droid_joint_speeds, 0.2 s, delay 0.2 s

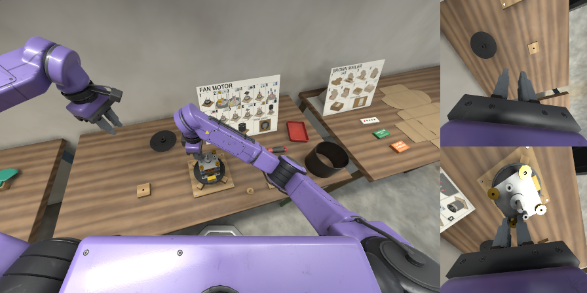R joints 53 -3 119 87 -11 147 106, 431 91 168, 0 0 -100, -100 7 0, 17. L joints 157 66 31 112 80 105 -106, 442 348 327, 0 -1 -100, -97 26 0, 23. Torso joints 832. Base. Head 0 57. Camera 119 1 715, 54 0 -84, 0 -100 0

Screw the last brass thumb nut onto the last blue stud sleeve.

[-0.21, -0.11, 0.23, 0.01, -0.62, 0.38, 1.65, 1.00, 0.01, 0.00, 0.00, 0.01, 0.00, 0.00, 0.01, 0.76, 0.000, 0.000, 0.000, 0.00, 0.00, 0.00]
